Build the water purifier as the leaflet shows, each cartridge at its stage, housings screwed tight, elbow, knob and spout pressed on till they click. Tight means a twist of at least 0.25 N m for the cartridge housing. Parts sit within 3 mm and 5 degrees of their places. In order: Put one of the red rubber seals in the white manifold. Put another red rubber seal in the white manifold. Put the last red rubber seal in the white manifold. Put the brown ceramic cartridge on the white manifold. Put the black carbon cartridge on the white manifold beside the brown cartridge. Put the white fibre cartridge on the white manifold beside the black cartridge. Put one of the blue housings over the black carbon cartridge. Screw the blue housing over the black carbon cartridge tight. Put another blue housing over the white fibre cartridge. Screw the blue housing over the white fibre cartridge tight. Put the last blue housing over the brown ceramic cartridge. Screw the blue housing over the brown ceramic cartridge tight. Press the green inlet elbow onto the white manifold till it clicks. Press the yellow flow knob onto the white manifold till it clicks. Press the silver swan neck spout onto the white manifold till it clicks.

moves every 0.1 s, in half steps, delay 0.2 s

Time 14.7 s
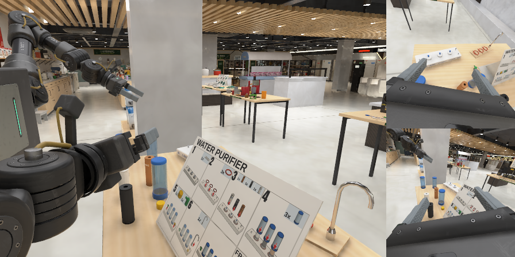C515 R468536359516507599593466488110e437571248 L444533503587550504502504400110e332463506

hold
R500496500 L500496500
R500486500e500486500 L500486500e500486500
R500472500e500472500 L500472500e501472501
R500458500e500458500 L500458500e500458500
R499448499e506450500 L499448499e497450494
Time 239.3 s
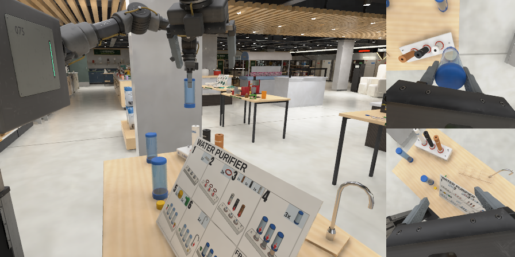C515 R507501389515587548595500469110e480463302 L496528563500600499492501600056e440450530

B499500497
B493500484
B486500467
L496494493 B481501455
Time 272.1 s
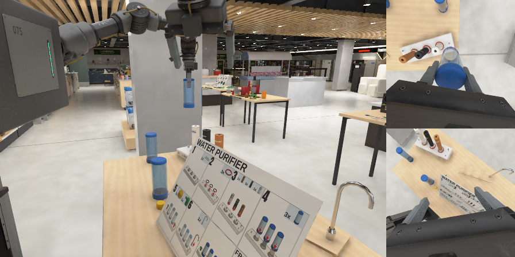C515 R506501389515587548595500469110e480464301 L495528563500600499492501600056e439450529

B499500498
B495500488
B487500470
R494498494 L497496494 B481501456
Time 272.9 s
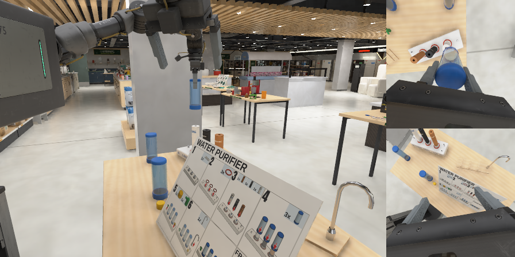C515 R497501373520586546592500460110e462464289 L504527548500600499502501600056e446450520

hold
hold
hold
hold
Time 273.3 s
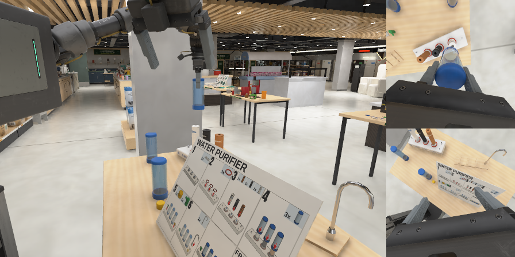C515 R495501370522586546590500457110e458464287 L507528544500600500505500600056e448450518

hold
hold
hold
hold
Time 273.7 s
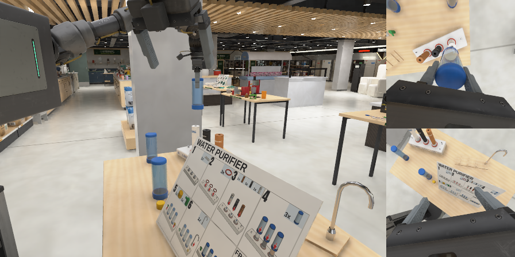C515 R494501369522586546590500457110e458464287 L506526543500600500505500600056e447450518

hold
B503500507
B509500522
R502500501 B516501538
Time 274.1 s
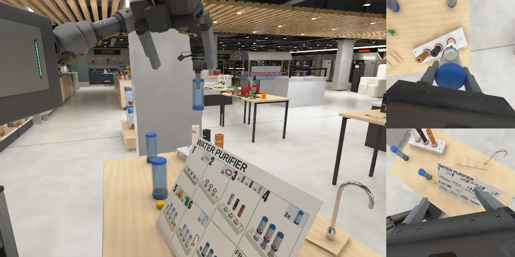C515 R495501371521586545591500457110e458464287 L506528545500600499505501600056e447450518

L504506508 B519501544
B517501538
B510500521
hold
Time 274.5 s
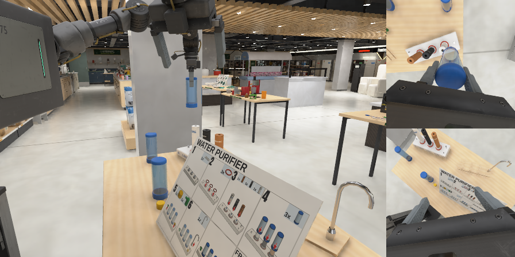C515 R502501382517586548594500466110e474464297 L497527557500600500495500600056e441450527

L493484484
R492496483
L500498497
hold
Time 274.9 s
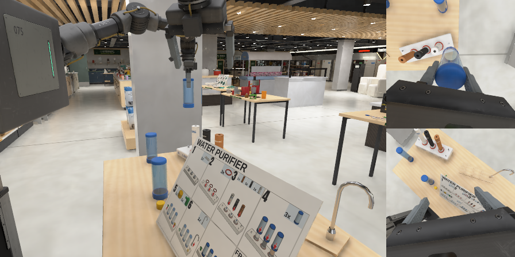C515 R505501389515587548595500470110e480464302 L494527563500600499491501600056e439450529

hold
hold
hold
hold
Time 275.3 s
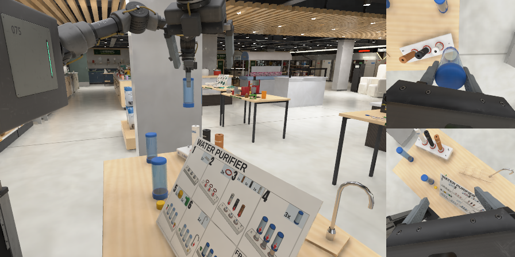C515 R506501389515586548595500470110e480464301 L494528563500600499491501600056e439450529

hold
B499500498
B494500486
B487500469
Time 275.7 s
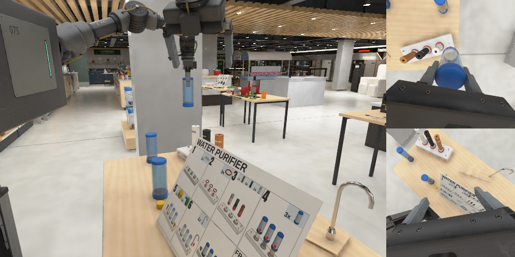C515 R505501387515586548595500470110e480464301 L494527562500600500492500600056e439450529

L497494492 B481501456
R491496486 B482501457
B487500470
L500500503
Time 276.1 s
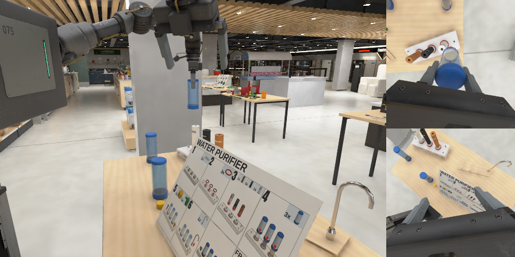C515 R500501378519587546593500463110e467464293 L502528553500600499499501600056e444450523

R509504515 L506510515
hold
hold
hold
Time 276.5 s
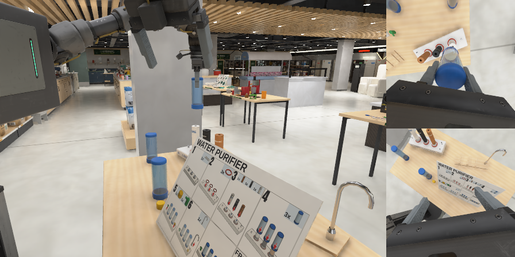C515 R494501369522586546591500457110e458464287 L506526543500600500505500600056e447450518

hold
hold
hold
hold
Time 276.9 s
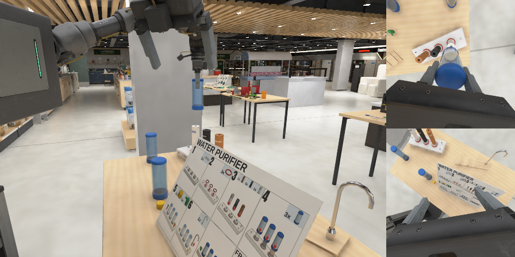C515 R495501370521586546591500458110e458464288 L506527544500600500504500600056e447450519

hold
hold
B504500508
B510500524
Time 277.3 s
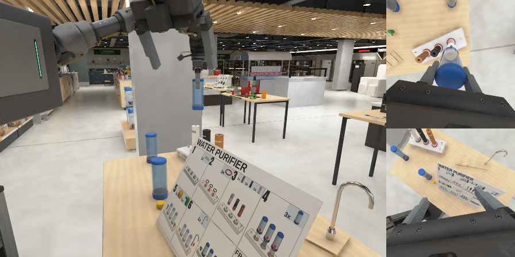C515 R495501371521586545591500458110e458464287 L506528545500600499504501600056e447450519

L500500503 B516501540
R507502511 B519501546
B516501538
B508500520
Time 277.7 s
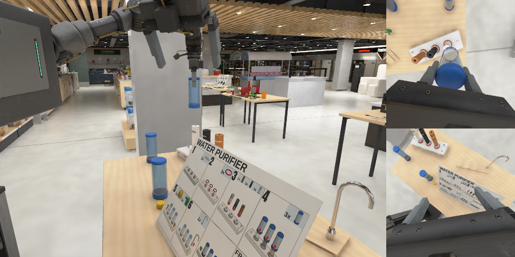C515 R499501377519586547593500463110e468464293 L500526552500600500498500600056e443450524

R493498490
L492484483
hold
hold
